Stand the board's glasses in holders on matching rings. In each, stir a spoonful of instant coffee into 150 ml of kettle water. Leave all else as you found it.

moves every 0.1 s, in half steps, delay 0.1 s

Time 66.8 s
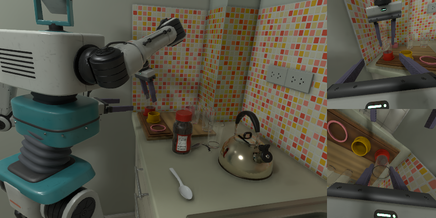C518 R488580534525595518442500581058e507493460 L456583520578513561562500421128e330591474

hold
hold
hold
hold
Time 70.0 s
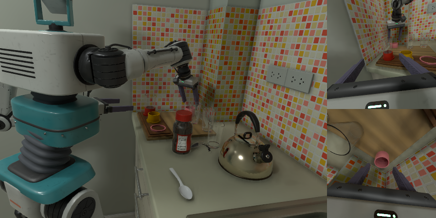C518 R547588551530591529431500572084e515512459 L456583520578513561562500421128e330591474

hold
hold
hold
hold
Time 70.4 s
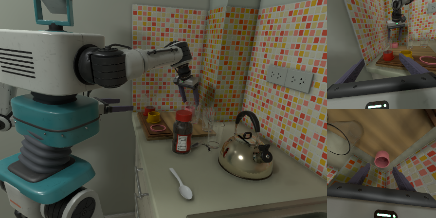C518 R547588551530591529431500572084e515513459 L456583520578513561562500421128e330591474

hold
hold
hold
hold
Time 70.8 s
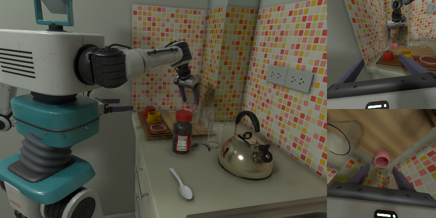C518 R547588551530591529431500572084e515513459 L456583520578513561562500421128e330591474

R500506500
R500514500
R500526500
R500534500
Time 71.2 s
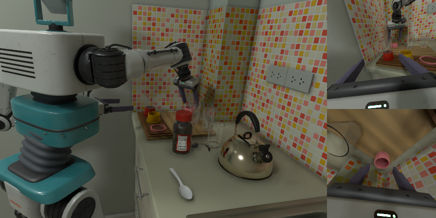C518 R547589551530591529431500572084e515513459 L456583520578513561562500421128e330591474

R500538500
R499534503
R498526501
R500516500
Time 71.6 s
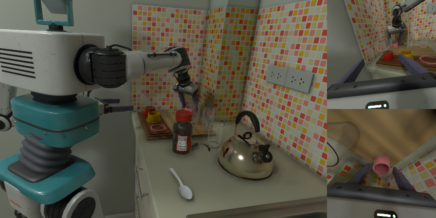C518 R547598552530591529431500573084e514518460 L456583520578513561562501421128e330591474

R500506500
hold
R500500500500500500470
R500500500
